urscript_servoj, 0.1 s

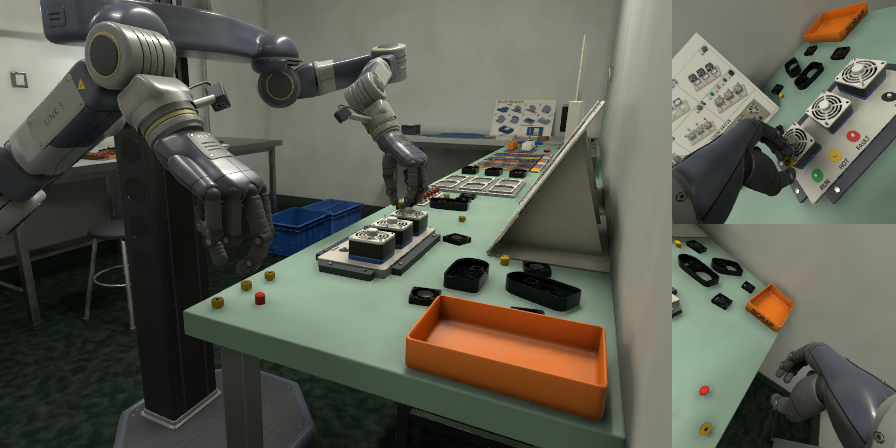R joints 84 60 -61 104 61 -86 4, 450 -415 100, 0 0 -100, 100 0 0, 23, tips 15 28 124, 24 66 126, 6 66 125, -10 40 66, -22 39 59. L joints 40 101 -102 116 58 -59 73, 461 86 70, 0 0 -100, -96 26 0, 16, tips 15 -31 124, 24 -63 125, 6 -62 125, -10 -40 66, -21 -39 59. Torso joints 477. Base. Camera 775 -791 267, -45 85 -26, 88 47 0
servoj([1.4692, 1.0534, -1.0585, 1.8214, 1.0627, -1.4928, 0.0652]) # right
rq_move(193) # right
set_thumb([0.015, 0.028, 0.124]) # right
set_index([0.024, 0.066, 0.126]) # right
set_middle([0.006, 0.066, 0.125]) # right
set_ring([-0.010, 0.040, 0.066]) # right
set_little([-0.022, 0.039, 0.059]) # right
servoj([0.6953, 1.7607, -1.7731, 2.0159, 1.0210, -1.0377, 1.2802]) # left
rq_move(211) # left
set_thumb([0.015, -0.031, 0.124]) # left
set_index([0.024, -0.063, 0.125]) # left
set_middle([0.006, -0.062, 0.125]) # left
set_ring([-0.010, -0.040, 0.066]) # left
set_little([-0.021, -0.039, 0.059]) # left
set_torso([0.477])
set_base([0.000, 0.000, 0.0000])

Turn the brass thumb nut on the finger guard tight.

servoj([1.4695, 1.0528, -1.0587, 1.8210, 1.0627, -1.4922, 0.0644]) # right
set_index([0.024, 0.066, 0.125]) # right
set_little([-0.021, 0.039, 0.060]) # right
servoj([0.5076, 1.7507, -1.7675, 1.9771, 1.0078, -1.3959, 1.7530]) # left
set_thumb([0.015, -0.032, 0.124]) # left
set_index([0.024, -0.062, 0.125]) # left
set_ring([-0.010, -0.040, 0.065]) # left
set_base([0.000, 0.000, 0.0001])
